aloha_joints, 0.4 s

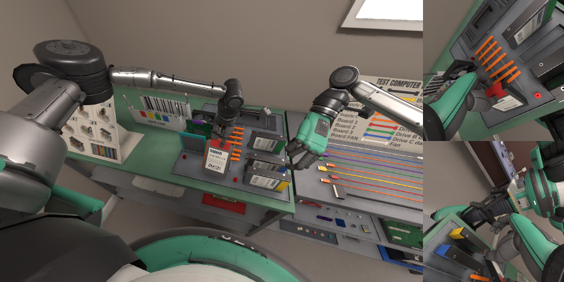R joints 75 44 -74 93 118 -107 -134, 380 -137 202, -2 34 -94, -100 -3 1, 44, tips 15 17 124, 23 76 126, 7 77 126, -10 40 66, -21 39 60. L joints 94 32 -105 101 79 -81 72, 421 82 134, -49 11 -87, -87 -10 48, 1, tips 15 -48 122, 15 -84 125, 7 -44 63, -10 -42 56, -22 -42 51. Torso joints 359. Base. Head 17 49. Camera 87 23 563, 61 19 -77, 28 -96 -1
[1.641, 0.553, -1.839, 1.761, 1.371, -1.418, 1.265, 0.01, 0.015, -0.048, 0.122, 0.015, -0.084, 0.125, 0.007, -0.044, 0.063, -0.010, -0.042, 0.056, -0.022, -0.042, 0.051, 1.301, 0.767, -1.297, 1.617, 2.063, -1.870, -2.339, 0.46, 0.015, 0.017, 0.124, 0.023, 0.076, 0.126, 0.007, 0.077, 0.126, -0.010, 0.040, 0.066, -0.021, 0.039, 0.060, 0.359, 0.000, 0.000, 0.000, 0.288, 0.849]

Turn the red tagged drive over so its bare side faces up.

[1.730, 0.673, -1.915, 2.185, 1.080, -1.430, 1.639, 0.00, 0.017, -0.062, 0.116, 0.016, -0.064, 0.123, 0.007, -0.045, 0.063, -0.010, -0.042, 0.056, -0.021, -0.041, 0.052, 1.304, 0.770, -1.294, 1.623, 2.065, -1.872, -2.335, 0.46, 0.015, 0.016, 0.124, 0.023, 0.076, 0.126, 0.007, 0.077, 0.126, -0.010, 0.040, 0.066, -0.021, 0.039, 0.060, 0.357, 0.000, 0.000, 0.000, 0.287, 0.847]
